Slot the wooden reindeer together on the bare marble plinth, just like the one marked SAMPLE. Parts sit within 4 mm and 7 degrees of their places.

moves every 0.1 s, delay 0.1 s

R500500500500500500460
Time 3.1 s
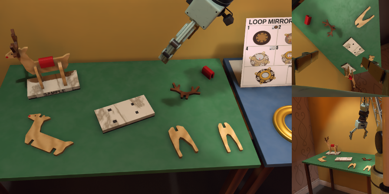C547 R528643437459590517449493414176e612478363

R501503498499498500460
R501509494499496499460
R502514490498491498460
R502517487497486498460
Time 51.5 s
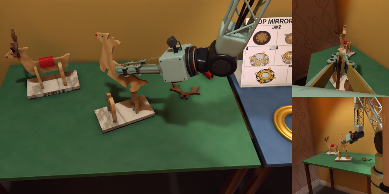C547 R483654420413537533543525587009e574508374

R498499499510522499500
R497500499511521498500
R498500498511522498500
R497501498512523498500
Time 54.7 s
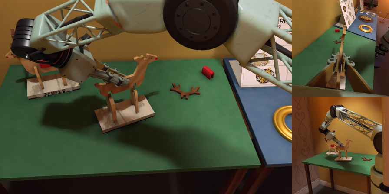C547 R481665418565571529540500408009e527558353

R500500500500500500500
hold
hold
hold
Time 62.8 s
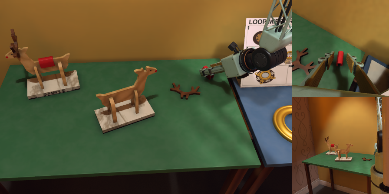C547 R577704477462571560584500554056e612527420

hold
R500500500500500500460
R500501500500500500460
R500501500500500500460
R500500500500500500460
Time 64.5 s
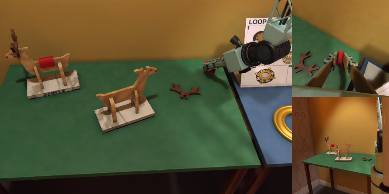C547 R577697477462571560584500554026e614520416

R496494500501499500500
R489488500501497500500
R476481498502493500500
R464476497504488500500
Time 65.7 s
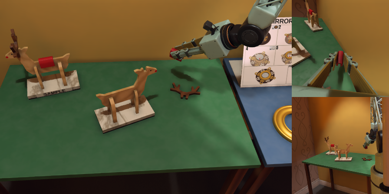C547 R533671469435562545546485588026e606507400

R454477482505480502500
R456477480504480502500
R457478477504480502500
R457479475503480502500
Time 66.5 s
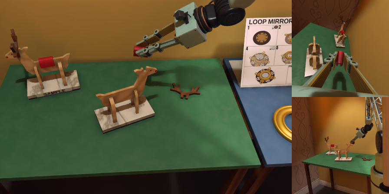C547 R496653448420559510494475597026e600502390

R468491459496481498500
R472496456494482495500
R478506454491485493500
R485516456490487490500
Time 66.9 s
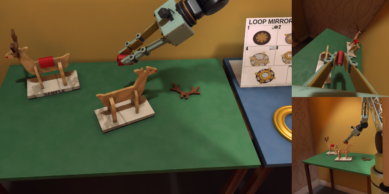C547 R484651429425565486469484594026e593503386

R492526466490491491500
R497531477492494492500
R500526488494497495500
R501518495
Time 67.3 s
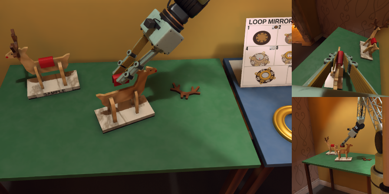C547 R482663418434570472460498591026e586510388

R501509499499500499500
R500505500
R500502500
hold
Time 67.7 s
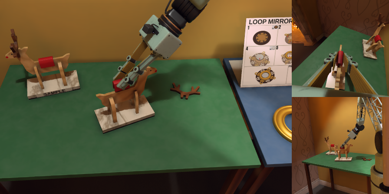C547 R482665418435571472460499591026e585512389

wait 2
R501502499
R502505499501500499500
R502506500
R501505500
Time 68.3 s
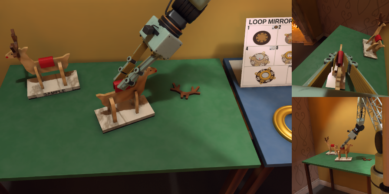C547 R482667418436571472459499591026e584512389

R500506500
R500507500
R500509501
R500510500
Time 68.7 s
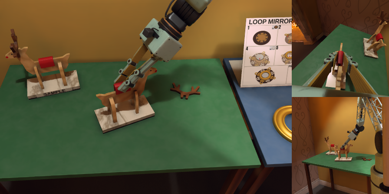C547 R483669418436571472459499591026e583514390

R500511500
R500511500
R500509500
R500506500
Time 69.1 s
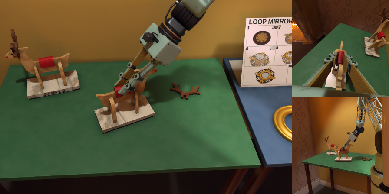C547 R483674418436571472459499591026e582517392

hold
hold
R500501500
hold
R500501500500500500517
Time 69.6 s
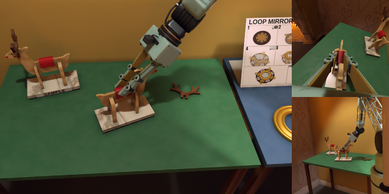C547 R483675418435571472460499591026e582517392

hold
hold
hold
hold
hold
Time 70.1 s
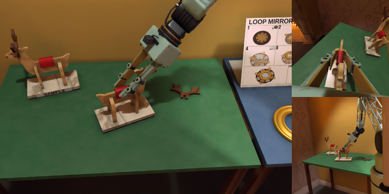C547 R483675418436571472460499591044e581517392

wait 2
R504495502
R510491505500500500515
R524489511502498499500
R535492516504494498500
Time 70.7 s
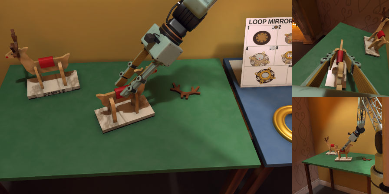C547 R486673420436571473460499591047e585514393

R543498519506489497500
R546506521507486496500
R545511521507484495500
R543512519507483495500
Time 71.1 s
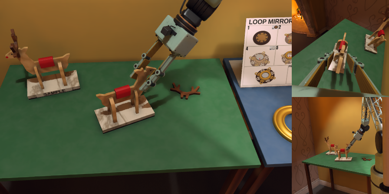C547 R504673428442576470446492583059e594513398

R540514518506483495500
R538514517506483494500
R536515517506482494500
R535514515506482493500
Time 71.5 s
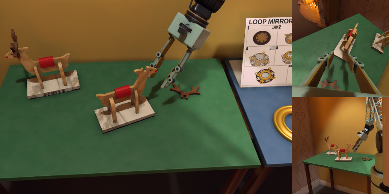C547 R520678436455582465427488567059e599516405

R533515515505482493500
R531516513505482493500
R530518513504482493500
R529517511503483492500
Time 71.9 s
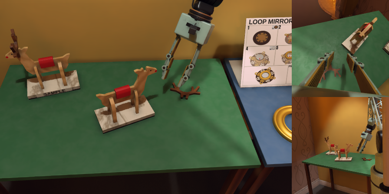C547 R534684442470587461411490545059e599521409

R526519510503484492500
R522521508502485493500
R515519505501488494500
R509516502501493495500
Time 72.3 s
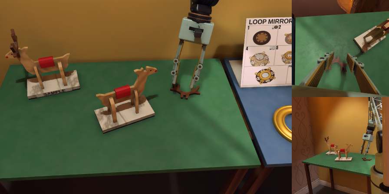C547 R545692446487590459403496524059e597529413

R503509500501497497500
R501505499
hold
hold
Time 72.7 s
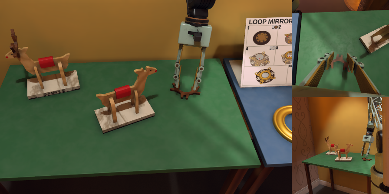C547 R546695446491591458402499520059e595531414

hold
R500506498500499499500
R500512497
R499519496
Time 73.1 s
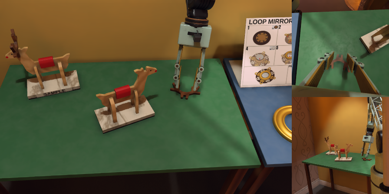C547 R546697445492591459402500519059e594532414

R500520496
R499519496
R500515496
R500509498
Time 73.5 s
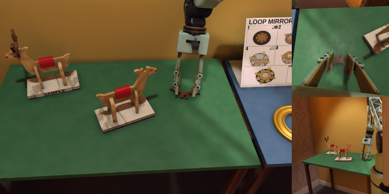C547 R546705444493590458402501519059e592537416

R500505499
hold
R500501500
hold
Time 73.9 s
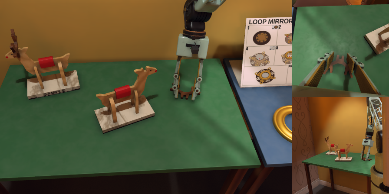C547 R546707443492591459402500519059e592538416

hold
R500500500500500500460
R500500500500500500460
R500500500500500500460
R500500500500500500460
R500500500500500500460
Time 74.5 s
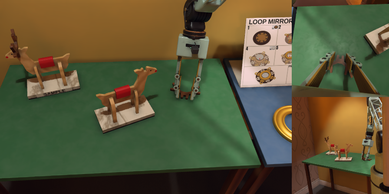C547 R546707443492591459402500519036e592538416

R500500500500500500490
R500499500500500500490
R500497500500500500490
R500493500
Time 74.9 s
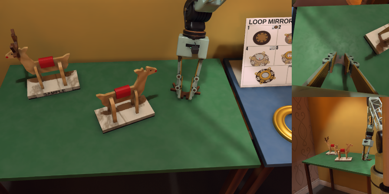C547 R546707443492591458402500519034e592538416

R500489500
R500486500
R500486500
R500488500
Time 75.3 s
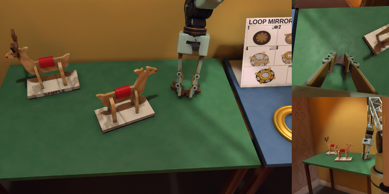C547 R546702443492591459402500519034e593533414

R500493500
hold
hold
R499493500500499501500
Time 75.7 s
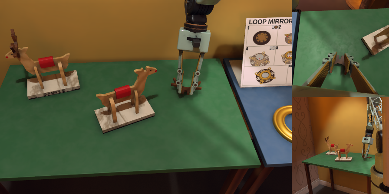C547 R546700443492591459402500519034e593533414

R499485500502497503500
R498477499505493506500
R497476499507489509500
R496477499508488511500
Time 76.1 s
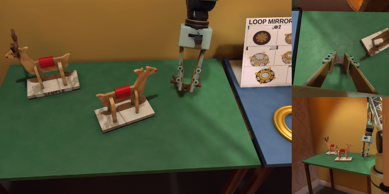C547 R545693443489592462401493511034e596524409

R496481499508488511500
R496484498508488511500
R495485499508487512500
R494485499508487512500
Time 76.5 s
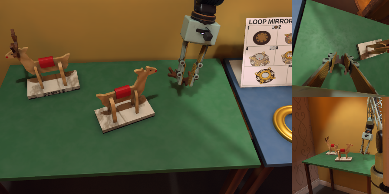C547 R543685442480594471403477491034e601513403

R494486498508488512500
R494486498508488511500
R495487498508488511500
R494487498508487512500
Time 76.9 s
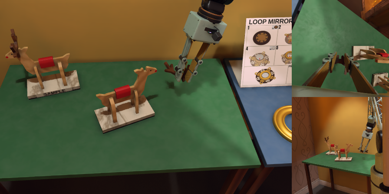C547 R541679442469593478412464469034e605506399

R493488498508487512500
R493488498508488512500
R493488498508488512500
R493488498508488512500
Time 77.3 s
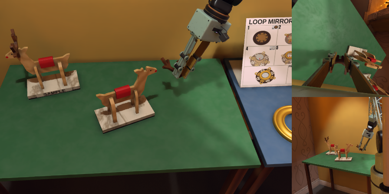C547 R538674440458589483427455449034e609502396

R492489497508488511500
R491489497508488512500
R491488497508488512500
R491488497508487512500
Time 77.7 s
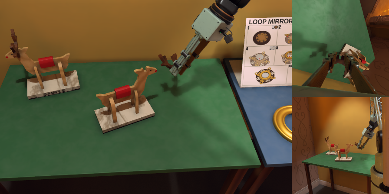C547 R534669439447583485445453431034e612500396

R490487496508487512500
R490488496508488512500
R489488496508487513500
R488489496508487513500
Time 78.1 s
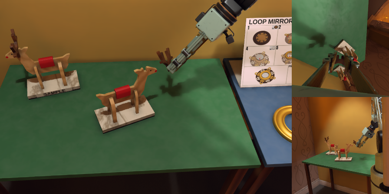C547 R530664438437576484467455417034e614500397

R488489496508488512500
R488489495508488512500
R488488495508488513500
R487489496508487513500
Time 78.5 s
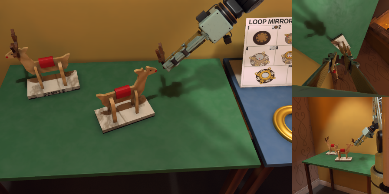C547 R525659436428567481490463408034e614501399

R486489495509487513500
R485490495508488512500
R484490494508488513500
R484490493509488513500
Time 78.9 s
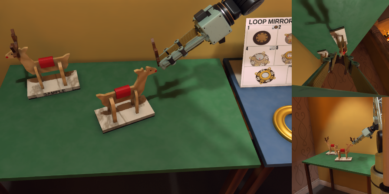C547 R518654434422557475513476404034e612505402

R483491493508488513500
R483494493508489512500
R483497494507490511500
R486501494506492509500
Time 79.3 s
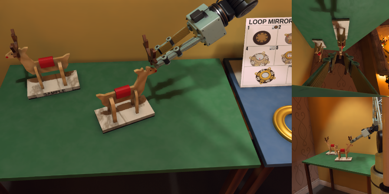C547 R511651431418547468533493406034e609510405

R490506496504494506500
R495507498
R498505500
R500502500
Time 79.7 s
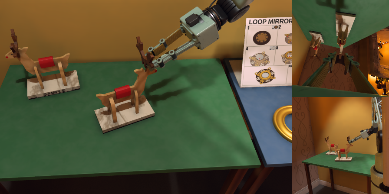C547 R508653429417543464540500408034e606515408

hold
hold
hold
hold
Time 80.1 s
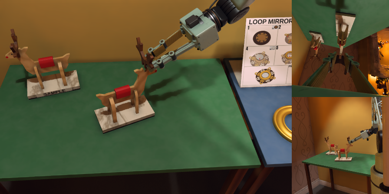C547 R508653429417543464540500408034e606515408

R500502500500500501500
R500504500
R500506500500500501500
R501505500
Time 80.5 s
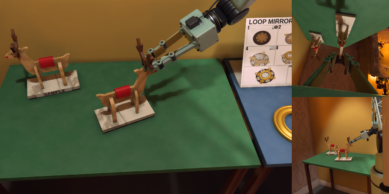C547 R508655429417542464540500408034e606516409

R500506500
R500507500
R500509500
R500511500
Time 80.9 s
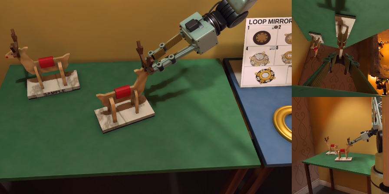C547 R508658429417542464540500408034e605518410

R500513500
R500513500
R500509500
R500506500
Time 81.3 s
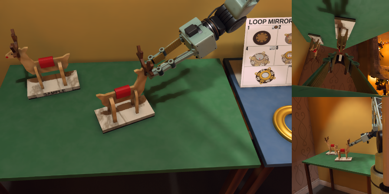C547 R508662429417542464540500408034e604522413

hold
hold
hold
R500500500500500500517
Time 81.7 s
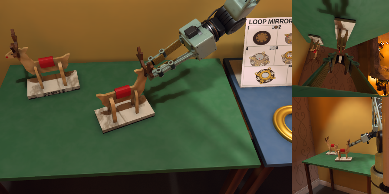C547 R508663429417542464540500408034e604522413

hold
hold
hold
hold
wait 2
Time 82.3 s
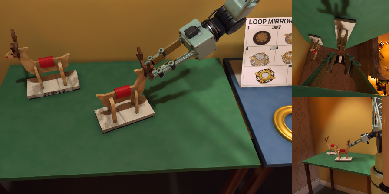C547 R508663429417542464540500408051e604522413

hold
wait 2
R506497502
R514493506
R524488510
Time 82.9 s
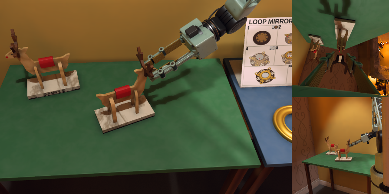C547 R510662430416542464539501408051e606521413

R531485513500499500540
R536482516500499500540
R537481516500499500540
R534483514500499500540
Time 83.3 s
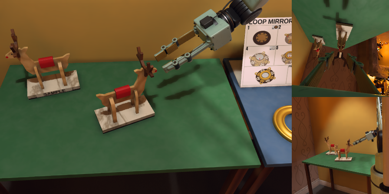C547 R525655437416542465539501408070e618516414

R528486512499499500540
R520489509
R514493506
R507497503
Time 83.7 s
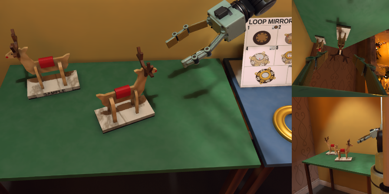C547 R534650441417542464540501408110e625513415

hold
hold
hold
hold
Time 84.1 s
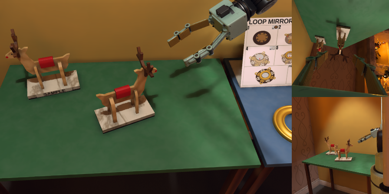C547 R535650441417542464540500408110e626513415

hold
hold
hold
hold
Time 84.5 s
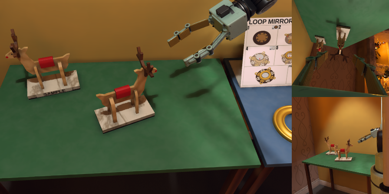C547 R535650441417542464540500408110e626513415

hold
hold
hold
hold
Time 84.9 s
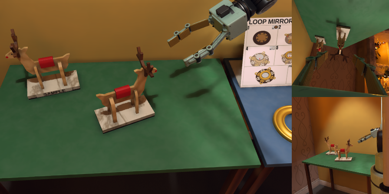C547 R535650441417542464540500408110e626513415

done
